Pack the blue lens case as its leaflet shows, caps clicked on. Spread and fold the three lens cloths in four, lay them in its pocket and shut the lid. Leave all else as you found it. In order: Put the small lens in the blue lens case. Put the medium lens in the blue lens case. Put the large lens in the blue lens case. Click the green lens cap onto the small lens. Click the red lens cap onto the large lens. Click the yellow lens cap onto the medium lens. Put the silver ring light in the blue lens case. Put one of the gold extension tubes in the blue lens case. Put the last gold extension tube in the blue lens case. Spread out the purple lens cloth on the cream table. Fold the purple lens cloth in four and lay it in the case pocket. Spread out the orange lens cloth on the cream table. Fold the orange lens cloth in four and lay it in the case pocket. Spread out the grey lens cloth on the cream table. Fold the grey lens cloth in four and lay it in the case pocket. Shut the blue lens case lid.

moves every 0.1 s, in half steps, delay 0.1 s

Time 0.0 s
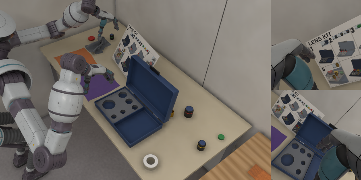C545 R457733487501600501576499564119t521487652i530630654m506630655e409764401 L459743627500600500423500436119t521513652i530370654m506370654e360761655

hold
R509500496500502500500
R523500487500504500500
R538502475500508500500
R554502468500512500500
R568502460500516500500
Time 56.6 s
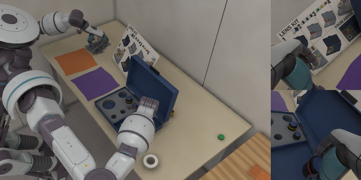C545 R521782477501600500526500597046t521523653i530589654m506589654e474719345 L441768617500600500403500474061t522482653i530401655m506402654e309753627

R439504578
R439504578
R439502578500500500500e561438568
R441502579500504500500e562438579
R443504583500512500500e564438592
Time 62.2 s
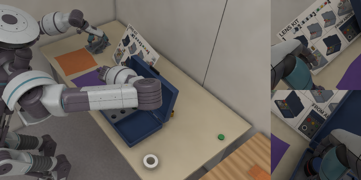C545 R485800542500600500580499560056t521519653i530596655m506595654e517694437 L441768617500600500403500474061t522482653i530401655m506402654e309753628

Lt500501500i500499500m500499500
R500488500e500500491 L500500504500498500500t500504500i500496500m500496500
R500472500 L498500508500496500500t500508500i500492500m500492500
R501454498500498500500 L497502514500492500500
R499446493499496502500 L494506519500488500500m500496500
R500448487499488502500 L495502527500486500500i500499500
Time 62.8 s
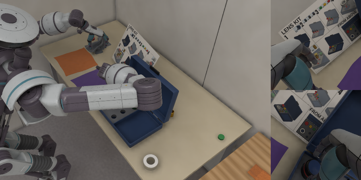C545 R485793542500600500579499561055t521520653i530596655m506595654e517692434 L441768619500600500405500470075t521489653i530394655m506394654e308752627

R503462474500478500500 L494504528500484500500
R506476464500470500500 L494504528500484500500
R505484457499468502500 L494504528502484501500
R511486451499468502500 L495504529502484501500
R518488442499468502500e475508388 L494504531500484500500
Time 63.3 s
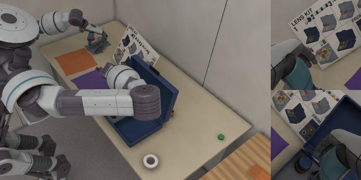C545 R486785533500600500563500578055t521520653i530596655m506595654e514686417 L439769627500600500410500456076t521490653i530394655m506394654e306752627

R528490429501468503500 L493504530500484500500
R536492417501468503500 L494504528502484501500
R541490413500468500500 L494500528503482499500
R542494411499470502500 L494504528502482501500
R544494415499476502500 L493506530500484500500
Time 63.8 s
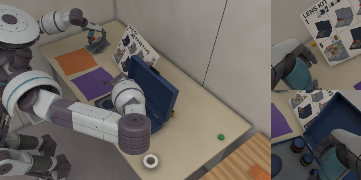C545 R495782512501600500537499593055t521520653i530596655m506595654e504689383 L437770635501600500418500442076t521490653i530394655m506394654e306752627

R549496419499486502500 L494508531500484500500e497494501
R554498422499496502500 L493506533502484501500
R558498422499506502500 L493504530502484501500
R559500425499510502500 L494504528500484500500
R561498426497512501500 L493504530500484500500
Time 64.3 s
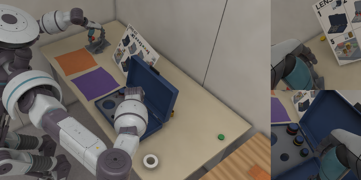C545 R508781493501600501530499595055t521520653i530596655m506595654e486705356 L436772643500600500427500432076t521490653i530394655m506394654e305752627

R561498426497512501500 L493506533502484501500
R562498424498512499500e446558457 L494506531502484501500
R562498424498512499500 L495504529502484501500
R560500423497510501500 L494504528500482500500
R561498426498510499500 L493504530500484500500
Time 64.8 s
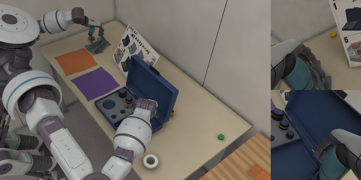C545 R526781470500600501541499591055t521520653i530596655m506595654e471722343 L434773652500600500439500420076t521490653i530394655m506394654e306753627

R561498426498512499500 L493506530502486501500
R563498430500512500500 L491508534502486501500
R568500439498514499500e486508492 L488510534500488500500
R578500458498520499500 L486510538500490500500
R586500481497524501500 L484512541502492501500
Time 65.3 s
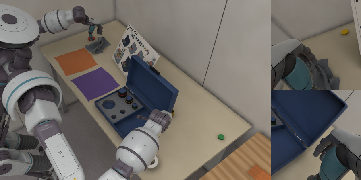C545 R543780451500600501552499586055t521520653i530596655m506595654e462731338 L431775661501600500450500413076t521490653i530394655m506394654e306753627

R593502496498526499500 L482516541500494500500
R598502504498528499500 L481514542500494500500
R598502504498530499500 L481512542500494500500
R598502504499530497500 L481512542502494501500e487490502
R597502503499528497500 L480512541502494501500
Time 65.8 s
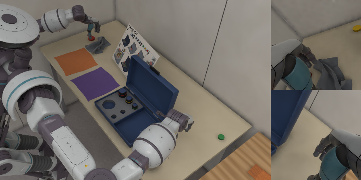C545 R569781450499600500571501570055t521520653i530596655m506595654e475719345 L426778672500600500456500410076t521490653i530394655m506394654e304752626

R597502503499528497500 L480512541
R597502505499528497500 L482514541501496498500
R597506510499526497500 L481514542501494498500
R595510518499522497500e560442578 L480514541500494500500
R593514526499520497500e557456584 L480514541500494500500
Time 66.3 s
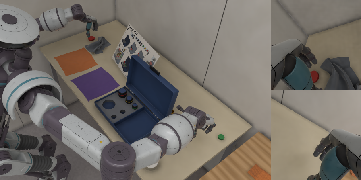C545 R592782451499600500585501552055t521520653i530596655m506595654e490701360 L422782682500600500459500409076t521490653i530394655m506394654e301751626

R591518529499516497500 L481514542500494500500
R592518532499514497500 L482512541500494500500
R583516532499514497500 L484510537
R569514528499512497500 L485510531503496499500
R553510520499508497500 L488508523
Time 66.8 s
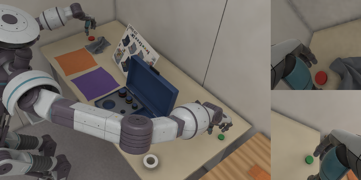C545 R618786459499600500593501538055t521520653i530596655m506595654e505692385 L417785694500600500464500407076t521490653i530394655m506394654e301751626

R538508514499506497500 L490506518500496500500
R523504508 L495502509500498500500
R509502505499502497500 L499500502
hold
R499500502
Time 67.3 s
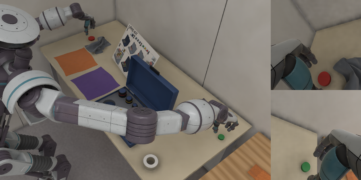C545 R625788461500600500594500534055t521520653i530596655m506595654e509693395 L415787697500600500466500406076t521490653i530394655m506394654e300751626

L500500500
hold
hold
L502502501
hold
L500500500
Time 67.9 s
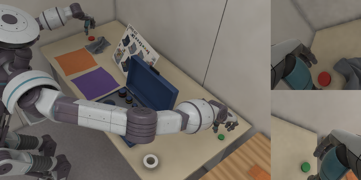C545 R625788461500600500594500534055t521520653i530596655m506595654e509693395 L415787697500600500466500406076t521490653i530394655m506394654e301751626

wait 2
R502506501
R505514503
R511524506
R513532509
R515538510
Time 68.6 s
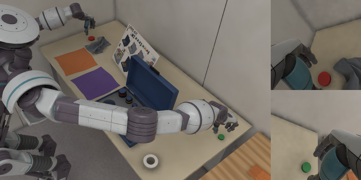C545 R626790462500600500594500534055t521520653i530596655m506595654e510694397 L415787697500600500466500406076t521490653i530394655m506394654e301751626

R516540509
R516542509
R512542507
R507538504
R504530502
